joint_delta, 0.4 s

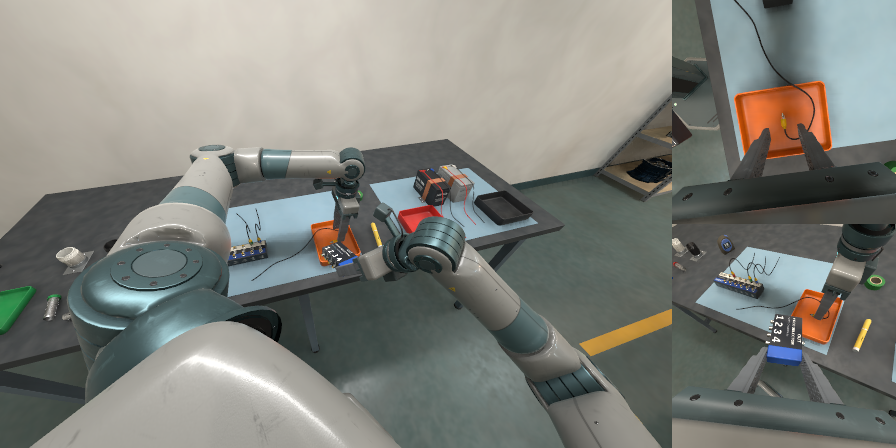R joints 53 -2 -66 120 -125 91 30, 382 237 155, 1 59 -81, 95 -25 -17, 60. L joints 65 61 -73 110 -101 96 -166, 513 394 60, -10 7 -99, 55 83 0, 50. Torso joints 759. Camera 116 56 634, 52 46 -72, 66 -75 0

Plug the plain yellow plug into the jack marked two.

R500500500501500499500490 L465497487487468461493478
